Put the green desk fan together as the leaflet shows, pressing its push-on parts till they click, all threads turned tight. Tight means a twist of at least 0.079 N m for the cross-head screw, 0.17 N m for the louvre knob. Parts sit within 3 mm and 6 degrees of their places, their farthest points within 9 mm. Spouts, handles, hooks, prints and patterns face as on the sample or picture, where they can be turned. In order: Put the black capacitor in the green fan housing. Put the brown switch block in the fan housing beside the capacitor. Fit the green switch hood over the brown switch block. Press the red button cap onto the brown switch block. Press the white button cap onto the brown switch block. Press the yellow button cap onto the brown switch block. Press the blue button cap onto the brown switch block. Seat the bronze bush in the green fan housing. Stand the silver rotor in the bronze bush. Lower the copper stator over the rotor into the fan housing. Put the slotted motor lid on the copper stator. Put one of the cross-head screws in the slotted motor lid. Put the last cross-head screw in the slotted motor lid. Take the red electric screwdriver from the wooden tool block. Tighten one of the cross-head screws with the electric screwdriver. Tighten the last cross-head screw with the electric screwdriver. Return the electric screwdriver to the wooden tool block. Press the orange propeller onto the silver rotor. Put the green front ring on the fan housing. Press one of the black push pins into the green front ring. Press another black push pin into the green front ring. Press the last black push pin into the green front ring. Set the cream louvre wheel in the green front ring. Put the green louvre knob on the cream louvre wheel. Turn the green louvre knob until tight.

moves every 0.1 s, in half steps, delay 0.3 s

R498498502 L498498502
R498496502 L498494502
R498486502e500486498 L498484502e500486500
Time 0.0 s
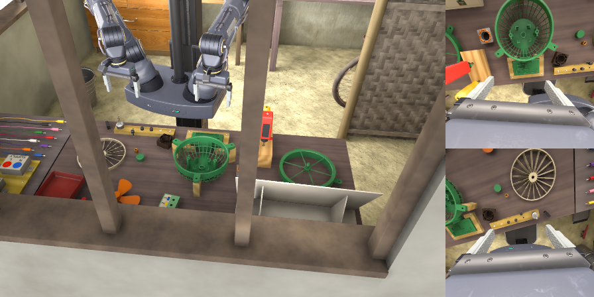C543 R409714554500600500405500530110e380650627 L494711537500600500405500531110e517648612

R500472502e500472498 L500472502e500472500
R500460502e500462500 L500460502e500462500
R498452502e502460500 L498452502e500460500
R498448502e500458500 L498448502e500458500
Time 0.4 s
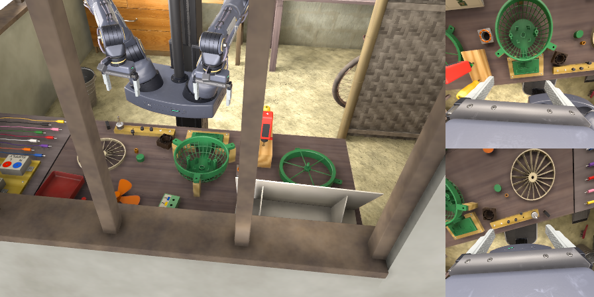C543 R409712554500600500405500530110e380649627 L494709537500600500405500531110e517647612

R498454502e500458500 L498452502e500458500
R500456502e500458500 L500456502e500458500
R501460504e500460500 L501460504e500460498
R498458502e500460500 L501458504e500460498
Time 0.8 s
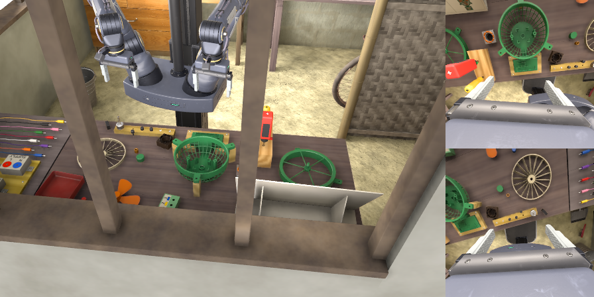C543 R409701554500600500405500530110e380641627 L494699537500600500405500531110e517638612

R498458502e500460500 L498458502e500460498
R500458502e500460498 L498458502e500458498
R500458502e500460498 L498458502e500458498
R498458502e500458500 L498458502e500458498
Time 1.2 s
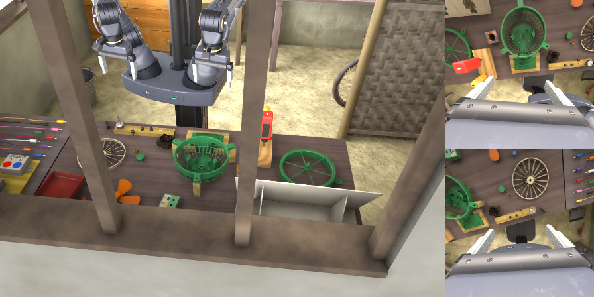C543 R409692554500600500405500530110e380632627 L494690537500600500405500531110e517629612

R499458504e500458500 L498456502e500458498
R499458504e500458500 L500458502e500458500
R498464502e500460498 L500464502e500458500
R498474502e500464498 L499474504e500464498
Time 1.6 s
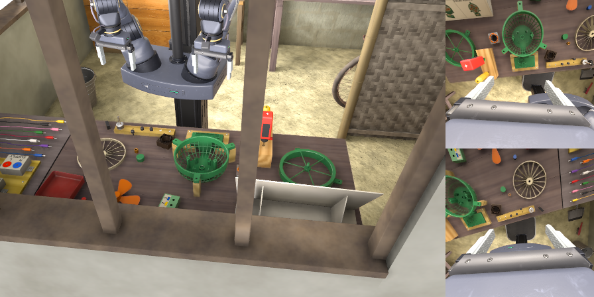C543 R409682554500600500405500530110e380620627 L494679537500600500405500531110e517618612

hold
hold
L500498502
R500496502
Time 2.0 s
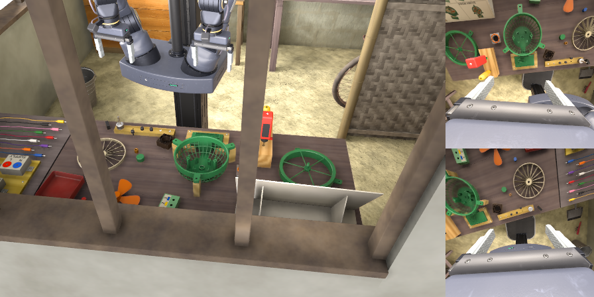C543 R409677554500600500405500530110e380614627 L494674537500600500405500531110e517611612

hold
B501500501
B505501511
B513502528
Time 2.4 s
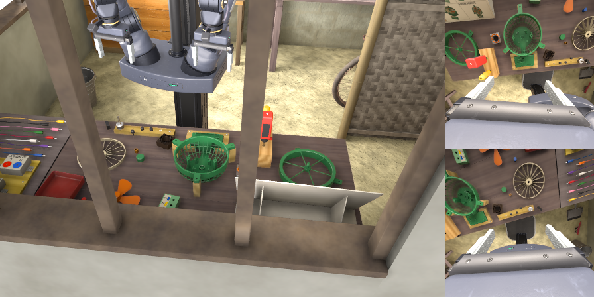C543 R409677554500600500405500530110e380613627 L494674537500600500405500531110e517611612

B522503545
B526503553
B526504553
B520503542
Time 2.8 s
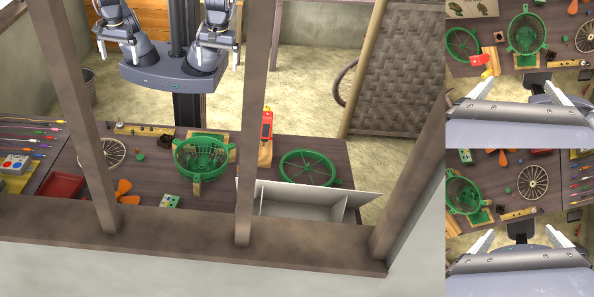C543 R414677549500600500403500525110e381614622 L500674537500600500403500525110e518611612

B511502524
hold
hold
hold
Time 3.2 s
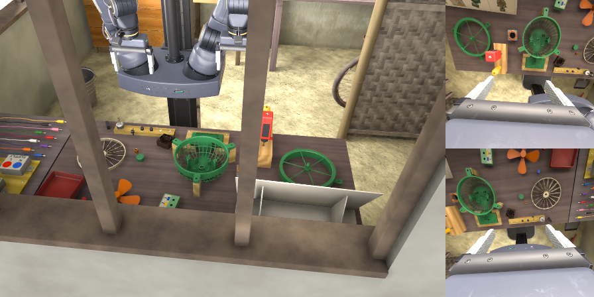C543 R429677534500600501401500511110e386614602 L516675534500600501401500511110e523611613

hold
hold
hold
hold
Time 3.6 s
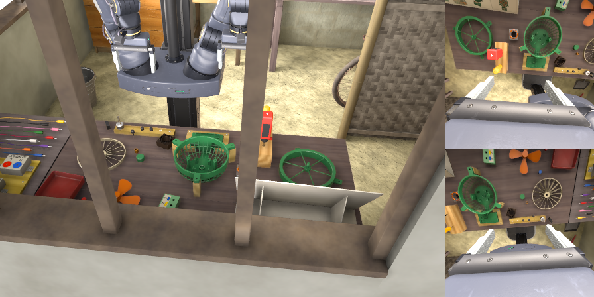C543 R429677535500600500401500511110e387613601 L516674535500600500401500511110e523611613

R491508508500504500460
R484520514500508500460
R470536523500516500460
R460552531500524498500
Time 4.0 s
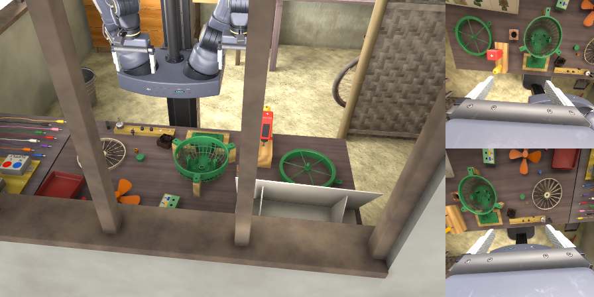C543 R429677535500600500401500511110e387613601 L516674535500600500401500511110e523611613

R449564539500530498460
R444572545500532500471
R444576545500532500500
R442576545500534500500
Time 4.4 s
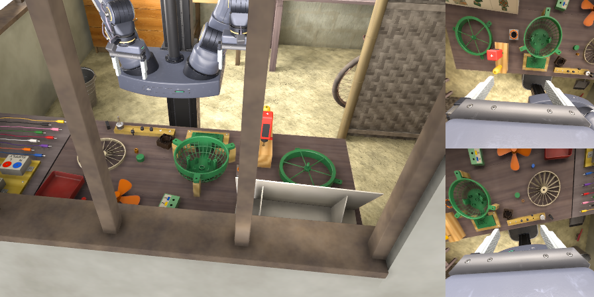C543 R422687540500600500403500525080e383612605 L516674535500600500401500511110e523611613

R442574545500534500500
R444576545500534500500
R444574543500532500500
R442576545500534502500
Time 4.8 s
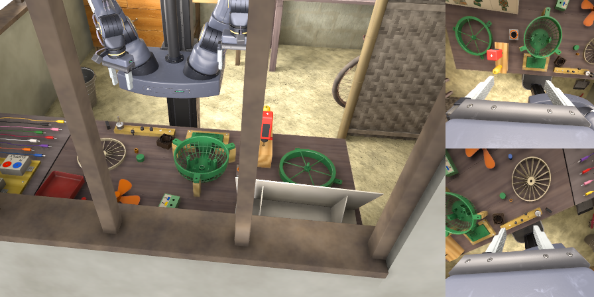C543 R410704549501600500413500549059e377611611 L516674535500600500401500511110e523611613

R442576545500534502500
R446576544500532500500
R446578542498532500500
R446580542500532500500
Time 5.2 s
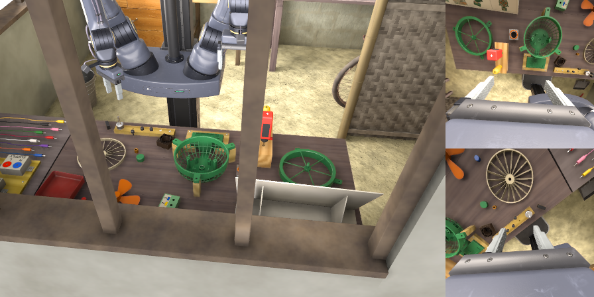C543 R398720558500600500428500569059e374611614 L516674535500600500401500511110e523611613

R451582539500528500500
R456582534500526500500
R465580528500520500500
R476572520498514500500
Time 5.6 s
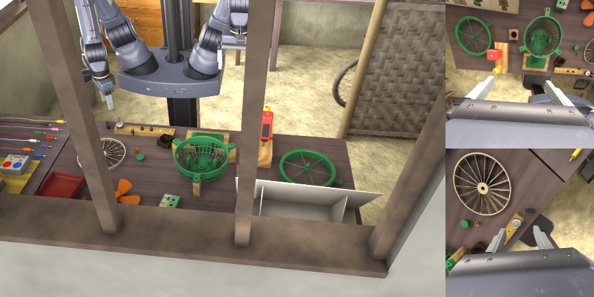C543 R385740568501600500448500585059e373614606 L516674535500600500401500511110e523611613

R486556511
R495534505500502502500
R500516502
hold
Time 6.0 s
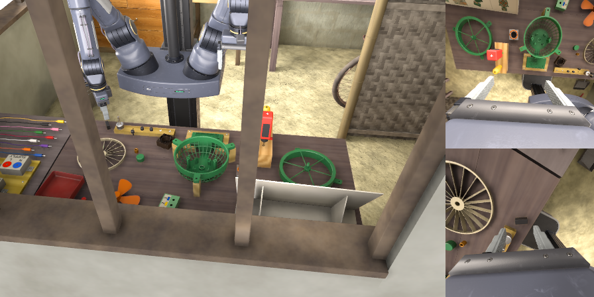C543 R379755572501600500458500591059e374620594 L516674535500600500401500511110e523611613

hold
hold
hold
hold
R498498502
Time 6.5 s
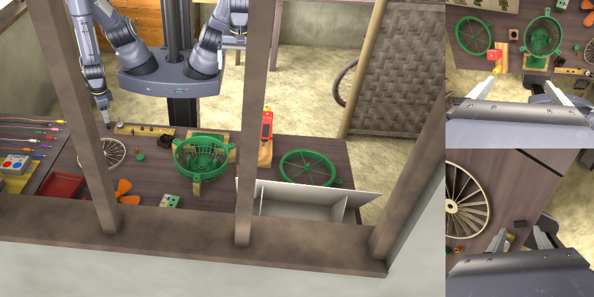C543 R379758572500600500458500591059e376623588 L516674535500600500401500511110e523611613

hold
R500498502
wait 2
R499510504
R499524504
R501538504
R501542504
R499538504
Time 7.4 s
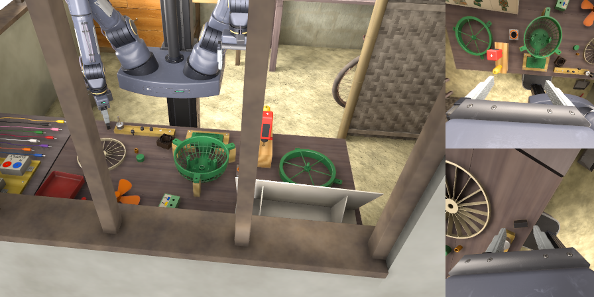C543 R379759573500600500458500591059e376623587 L516674535500600500401500511110e523611613

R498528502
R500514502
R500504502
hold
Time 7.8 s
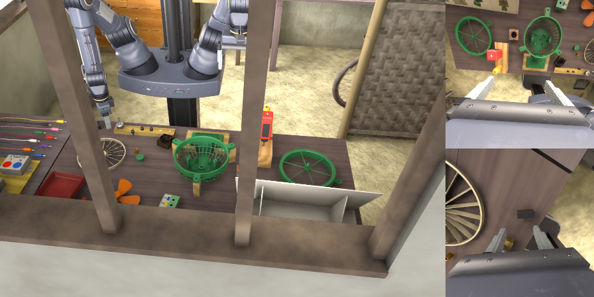C543 R379767573500600500458500591059e378631578 L516674535500600500401500511110e523611613

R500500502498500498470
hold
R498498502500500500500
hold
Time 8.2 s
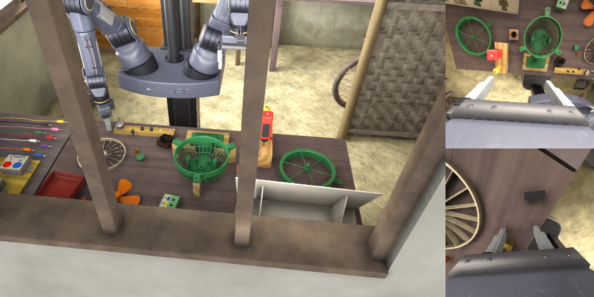C543 R379769573500600500458500591059e379632576 L516674535500600500401500511110e523611613

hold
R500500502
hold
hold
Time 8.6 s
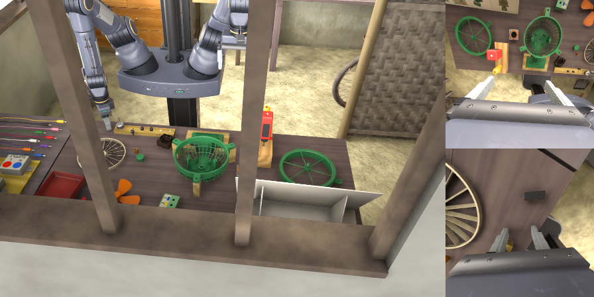C543 R379769573500600500458500591042e378632576 L516674535500600500401500511110e523611613

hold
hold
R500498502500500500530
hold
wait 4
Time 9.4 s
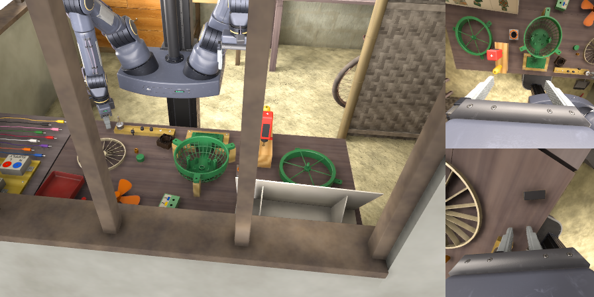C543 R379769573500600500458500591033e378632576 L516674535500600500401500511110e523611613

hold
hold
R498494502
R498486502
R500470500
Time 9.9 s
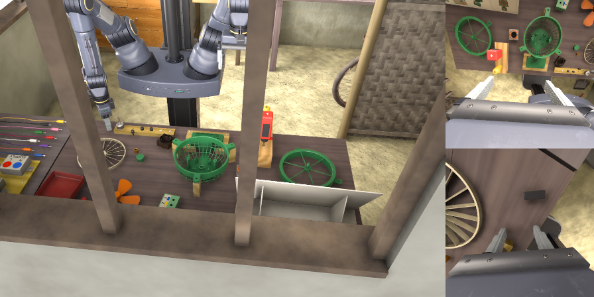C543 R379769573500600500458500591059e378632576 L516674535500600500401500511110e523611613

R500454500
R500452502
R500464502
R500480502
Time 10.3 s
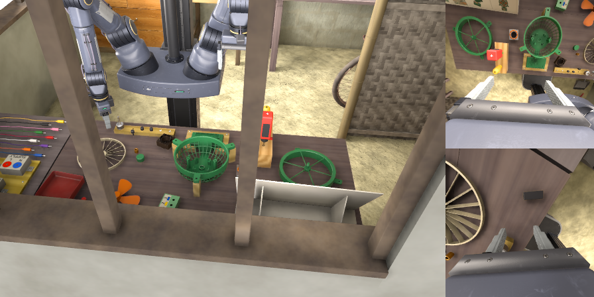C543 R379763573500600500458500591059e377627582 L516674535500600500401500511110e523611613

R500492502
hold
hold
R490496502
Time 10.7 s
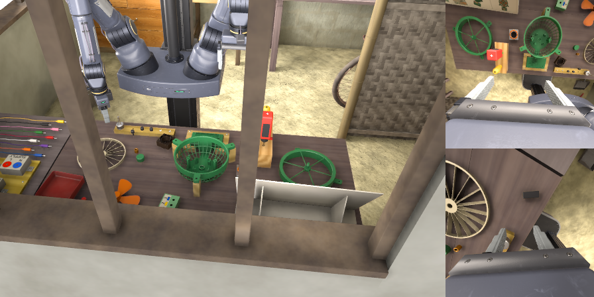C543 R379758573500600500458500591059e376623588 L516674535500600500401500511110e523611613

R478492501
R459484500500502500500
R443480500
R431480500500502500500e441494547
R429484501500502500500
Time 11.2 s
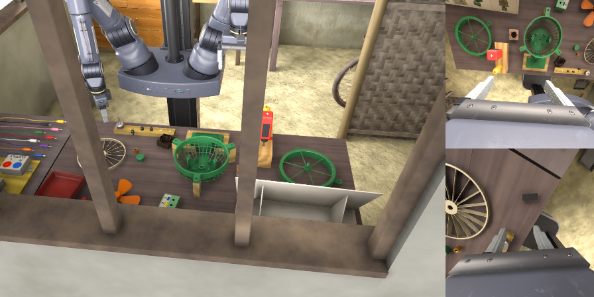C543 R377757573500600500458500591059e374622590 L516674535500600500401500511110e523611613

R443498500
R467516501
R484524501
R496520501
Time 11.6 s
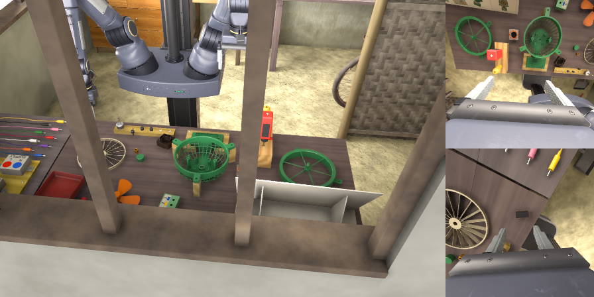C543 R363753573500600500460500592059e362621599 L516674535500600500401500511110e523611613

R500512502
hold
hold
hold
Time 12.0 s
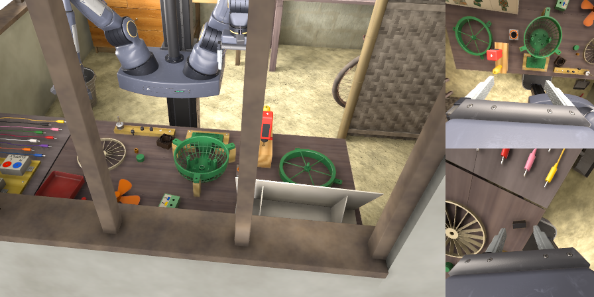C543 R359758573500600500460500592059e359624596 L516674535500600500401500511110e523611613

R504510501
R507522503
R507534503
R502542502
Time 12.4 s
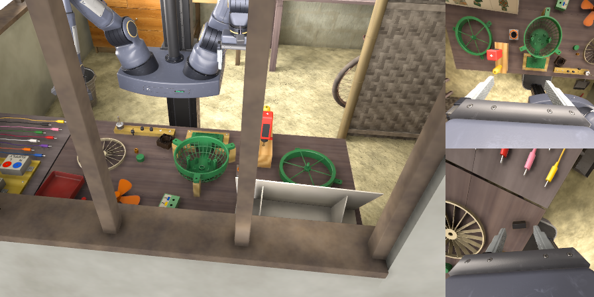C543 R359758573500600500460500592059e359625596 L516674535500600500401500511110e523611613

R500538502
R500528502
R500514502
hold
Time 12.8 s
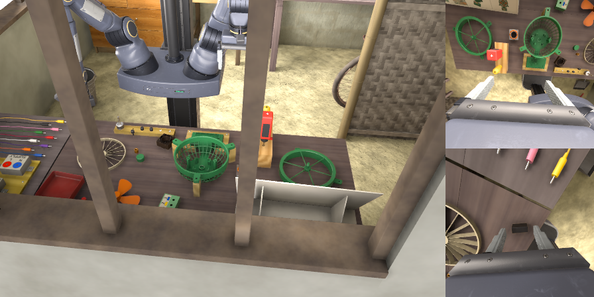C543 R360766573500600500460500592059e360630588 L516674535500600500401500511110e523611613

R500500502
R500500502500500500470
hold
hold
hold
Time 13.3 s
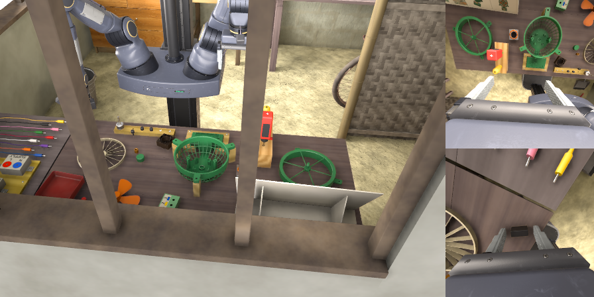C543 R360769573500600500460500592059e360633584 L516674535500600500401500511110e523611613

hold
hold
hold
hold
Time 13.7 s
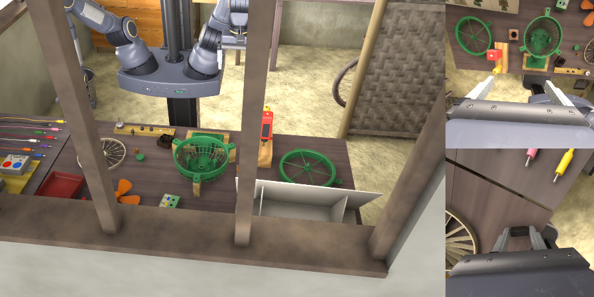C543 R360769573500600500460500592036e360633584 L516674535500600500401500511110e523611613

R500498502498500500492
hold
R500498502500500500500
hold
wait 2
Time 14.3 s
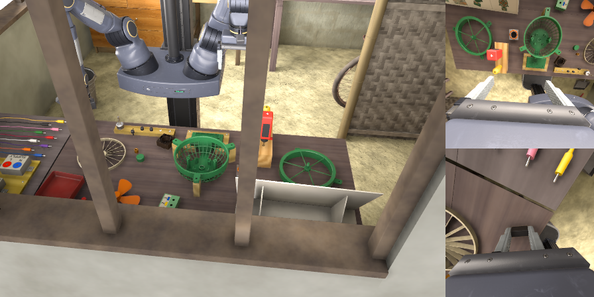C543 R360769573500600500460500592035e360633584 L516674535500600500401500511110e523611613

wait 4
R500492502
R502482502
R511466504500496500500
R528454508500492500500
R558452514500486500500
R587456522500480500500
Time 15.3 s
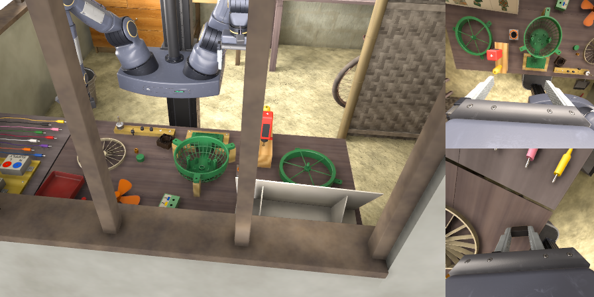C543 R360767573500600500460500591035e361630587 L516674535500600500401500511110e523611613

R604468527500476500500
R606480527500474500500
R608486526500474500500
R609488524500474500500
